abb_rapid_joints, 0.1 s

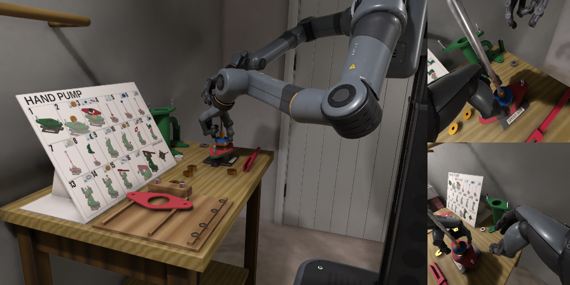R joints 73 60 -91 110 74 -15 62, 560 15 174, -27 58 -77, 91 41 -1, 34, tips 17 22 124, 26 72 125, 6 72 125, -13 40 66. L joints 1 44 -26 123 39 -61 36, 484 157 76, -15 -32 -94, -97 21 8, 36, tips 16 -10 123, 27 -82 125, 6 -44 74, -13 -40 66. Torso joints 652. Base. Camera 98 1086 326, 39 -88 -26, -91 -41 1
T_ROB_R: MoveAbsJ [73.3,59.6,-91.2,109.7,74.4,-15.0,61.8], vmax, fine, tool0;
T_ROB_R: g_MoveTo 33.9;
T_ROB_R: Set_thumb [17.0,21.8,123.9];
T_ROB_R: Set_index [25.8,72.0,124.8];
T_ROB_R: Set_middle [5.6,72.2,124.6];
T_ROB_R: Set_ring [-13.1,40.2,66.3];
T_ROB_L: MoveAbsJ [1.1,44.4,-25.6,122.9,39.2,-61.3,36.0], vmax, fine, tool0;
T_ROB_L: g_MoveTo 36.4;
T_ROB_L: Set_thumb [16.4,-10.0,123.4];
T_ROB_L: Set_index [26.7,-81.9,125.1];
T_ROB_L: Set_middle [5.6,-43.9,74.5];
T_ROB_L: Set_ring [-13.1,-40.4,66.1];
Set_torso [651.6];
Set_base [0.0,0.0,0.0];

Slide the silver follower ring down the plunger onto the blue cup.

T_ROB_R: MoveAbsJ [73.3,59.6,-91.2,109.7,74.2,-14.9,62.0], vmax, fine, tool0;
T_ROB_R: Set_thumb [17.1,21.9,123.9];
T_ROB_R: Set_index [25.6,71.6,124.8];
T_ROB_R: Set_middle [5.6,72.4,124.5];
T_ROB_R: Set_ring [-13.2,40.2,66.4];
T_ROB_L: MoveAbsJ [1.2,44.6,-25.3,123.0,39.6,-61.4,35.9], vmax, fine, tool0;
T_ROB_L: g_MoveTo 36.6;
T_ROB_L: Set_thumb [16.6,-9.8,123.5];
T_ROB_L: Set_index [27.1,-82.1,125.1];
T_ROB_L: Set_middle [5.6,-43.9,74.6];
T_ROB_L: Set_ring [-13.1,-40.3,66.8];
